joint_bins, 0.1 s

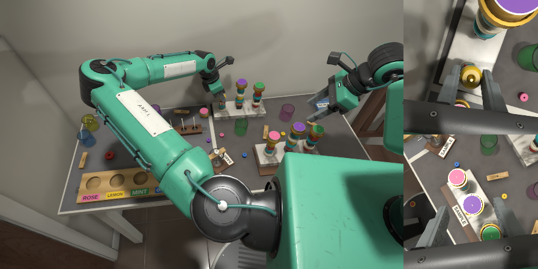R joints 117 33 -105 125 -75 48 6, 440 15 269, 6 49 -87, 99 -13 0, 61. L joints 105 54 -123 96 111 -50 143, 633 299 102, 14 -35 -93, -92 -38 0, 28. Torso joints 635. Base. Camera -59 250 788, 57 13 -81, 15 -99 -4

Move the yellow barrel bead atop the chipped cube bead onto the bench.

128 128 128 128 128 128 128 140 134 128 128 129 130 124 129 38 128 128 128 128
